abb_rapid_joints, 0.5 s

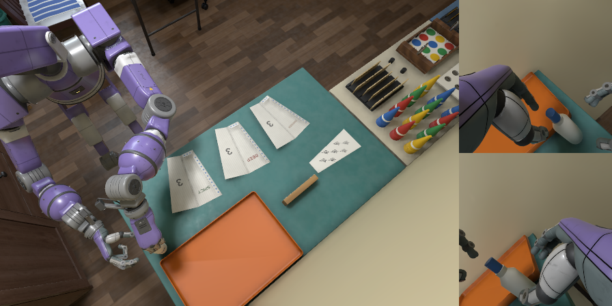R joints 56 23 -20 98 20 -32 91, 681 -115 75, 56 80 -24, 82 -57 0, 58, tips 15 10 124, 24 83 125, 6 83 125, -10 40 66. L joints 113 5 -59 63 39 -77 37, 708 -42 154, 10 -2 -99, -97 20 -11, 17, tips 15 -25 125, 15 -69 126, 6 -43 74, -10 -40 66. Torso joints 305. Base. Camera 884 112 1021, -29 22 -93, 60 80 1
T_ROB_R: MoveAbsJ [56.5,23.1,-19.6,97.6,20.4,-31.6,90.7], vmax, fine, tool0;
T_ROB_R: g_MoveTo 57.8;
T_ROB_R: Set_thumb [14.5,10.5,124.5];
T_ROB_R: Set_index [23.6,83.4,125.5];
T_ROB_R: Set_middle [6.3,83.2,124.9];
T_ROB_R: Set_ring [-9.9,39.8,65.7];
T_ROB_L: MoveAbsJ [113.2,4.6,-58.6,63.4,38.6,-76.7,37.2], vmax, fine, tool0;
T_ROB_L: g_MoveTo 16.7;
T_ROB_L: Set_thumb [14.7,-24.5,124.6];
T_ROB_L: Set_index [15.4,-69.0,125.7];
T_ROB_L: Set_middle [6.1,-43.3,74.3];
T_ROB_L: Set_ring [-10.0,-40.1,66.2];
Set_torso [304.5];
Set_base [0.0,0.0,0.0];

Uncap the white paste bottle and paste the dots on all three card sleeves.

T_ROB_R: MoveAbsJ [59.8,17.0,-21.0,90.7,16.6,-30.0,89.6], vmax, fine, tool0;
T_ROB_R: g_MoveTo 58.1;
T_ROB_R: Set_thumb [14.5,10.2,124.5];
T_ROB_R: Set_index [23.6,83.5,125.5];
T_ROB_R: Set_middle [6.2,82.8,125.2];
T_ROB_R: Set_ring [-9.9,39.8,65.8];
T_ROB_L: MoveAbsJ [113.2,4.7,-58.6,63.5,38.5,-76.7,37.2], vmax, fine, tool0;
T_ROB_L: g_MoveTo 16.4;
T_ROB_L: Set_thumb [14.8,-24.4,124.6];
T_ROB_L: Set_index [15.1,-69.4,125.7];
T_ROB_L: Set_middle [6.3,-43.3,73.9];
T_ROB_L: Set_ring [-10.0,-40.1,66.3];
Set_base [-0.1,0.3,0.0];
